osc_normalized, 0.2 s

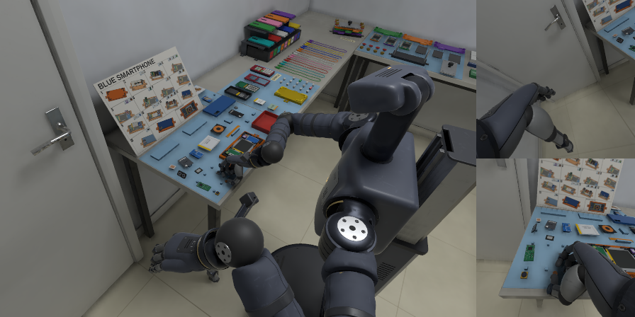R 460 -17 7, 22 40 -89, 88 -48 0, 8, tips 18 31 107, 18 63 108, 6 43 74, -10 40 66, -21 39 59. L 365 405 219, 0 0 -100, -100 0 0, 96, tips 15 12 123, 21 -106 124, 4 -106 125, -13 -107 122, -28 -104 102. Base. Camera 202 635 800, 23 -68 -69, -93 -37 7

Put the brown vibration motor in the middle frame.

[0.002, 0.000, -0.014, 0.000, 0.000, 0.000, 0.85, 0.000, 0.000, 0.000, 0.000, 0.000, 0.000, 0.000, 0.000, 0.000, 0.000, 0.000, 0.000, 0.000, 0.000, 0.000, 0.000, 0.000, 0.000, 0.000, 0.000, 0.000, -1.00, 0.000, 0.000, 0.000, 0.000, 0.000, 0.000, 0.000, 0.000, 0.000, 0.000, 0.000, 0.000, 0.000, 0.000, 0.000, 0.000, 0.000, 0.000]
